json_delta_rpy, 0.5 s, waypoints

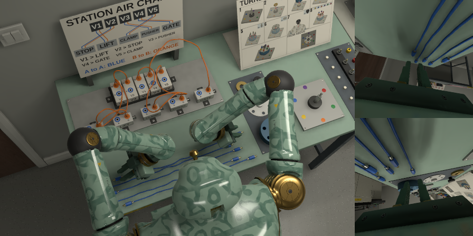R 372 -269 55, 2 -72 -69, 100 2 0, 22. L 363 174 53, -1 73 -69, -100 -2 0, 19. Base. Camera -51 175 1461, 36 -17 -92, -36 -93 3

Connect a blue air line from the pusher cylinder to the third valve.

{"right": {"position": {"x": -1.5, "y": -1.0, "z": -7.4}, "rotation": {"roll": -0.3, "pitch": 0.0, "yaw": 0.4}}, "left": {"position": {"x": -1.3, "y": -0.5, "z": -7.1}, "rotation": {"roll": 0.2, "pitch": 0.1, "yaw": -0.3}}, "base": {"forward": -0.1, "left": 0.0, "turn_left": 0.0}}
